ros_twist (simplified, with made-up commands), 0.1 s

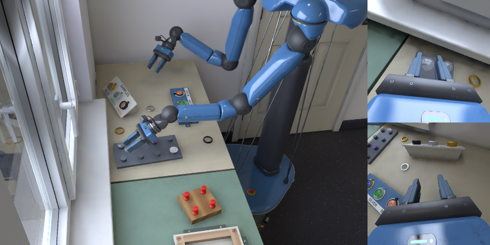R 494 -355 118, 72 34 -60, 42 -91 0, 45. L 790 111 81, 85 -2 -53, -2 -100 0, 35. Base. Camera 1111 1255 1238, -34 -67 -65, -91 42 4

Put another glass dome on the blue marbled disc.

right_twist: {linear: {x: 0.000, y: 0.000, z: 0.000}, angular: {x: 0.00, y: 0.00, z: 0.00}}
right_gripper: {position: 0.045}
left_twist: {linear: {x: -0.200, y: -0.095, z: -0.012}, angular: {x: 0.01, y: 0.00, z: -0.14}}
left_gripper: {position: 0.031}
cmd_vel: {linear: {x: 0.000, y: 0.000}, angular: {z: 0.00}}
